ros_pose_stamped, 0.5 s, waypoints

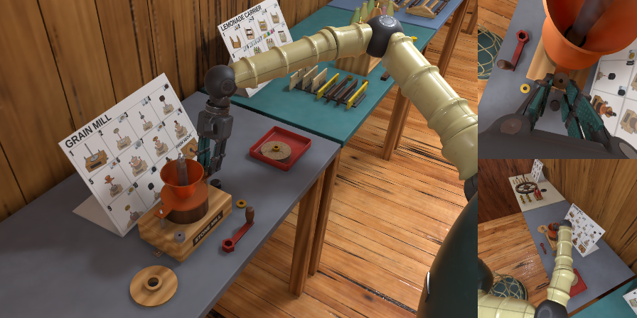R 769 -213 145, 6 30 -95, 98 -19 1, 25. Base. Camera 398 615 903, 25 -73 -63, -95 -33 0
pose: {position: {x: 0.7692, y: -0.2125, z: 0.1446}, orientation: {x: -0.761, y: -0.629, z: -0.123, w: 0.098}}
gripper: {position: 0.0251}
base: {forward: 0.0000, left: 0.0000, turn_left: 0.000}

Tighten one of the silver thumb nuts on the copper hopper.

pose: {position: {x: 0.7560, y: -0.2013, z: 0.1452}, orientation: {x: -0.948, y: -0.279, z: -0.147, w: 0.047}}
gripper: {position: 0.0000}
